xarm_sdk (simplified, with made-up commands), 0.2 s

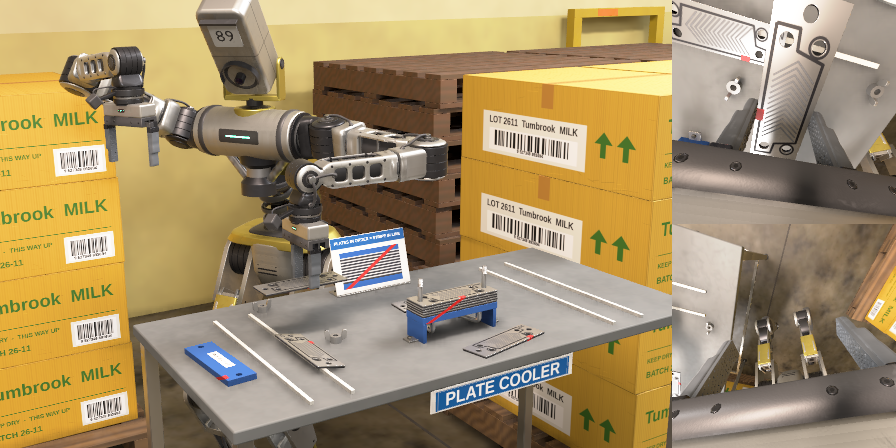R 397 -68 328, 0 0 -100, 0 -100 0, 110. L 378 363 115, 0 -1 -100, -47 -88 1, 57. Base. Camera 1770 1291 658, -82 -51 -25, -52 85 -2
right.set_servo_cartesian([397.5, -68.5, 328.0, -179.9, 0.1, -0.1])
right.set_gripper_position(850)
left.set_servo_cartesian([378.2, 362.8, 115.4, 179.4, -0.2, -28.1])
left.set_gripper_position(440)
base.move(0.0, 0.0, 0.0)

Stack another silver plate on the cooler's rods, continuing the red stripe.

right.set_servo_cartesian([397.4, -68.5, 328.0, -179.9, 0.0, -0.1])
left.set_servo_cartesian([353.3, 406.4, 129.4, 179.5, 0.0, -28.1])
left.set_gripper_position(301)
